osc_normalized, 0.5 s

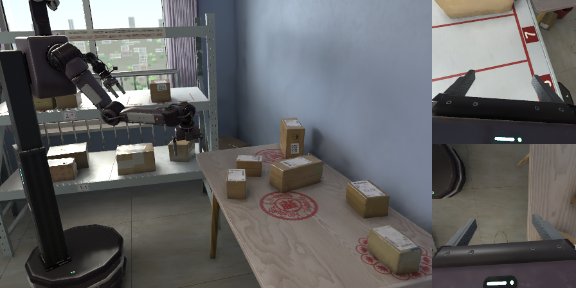R 457 -531 164, 6 12 -99, 91 -42 0, 108. L 514 292 327, 40 -42 -81, -73 -69 0, 110. Base. Camera -354 -1710 704, 60 72 -34, 76 -65 -3

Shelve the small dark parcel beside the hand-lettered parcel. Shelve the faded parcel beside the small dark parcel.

[0.001, -0.003, -0.002, 0.000, 0.000, 0.000, -0.96, 0.001, -0.004, 0.001, 0.000, 0.000, 0.000, -1.00, 0.147, -0.692, -0.009]
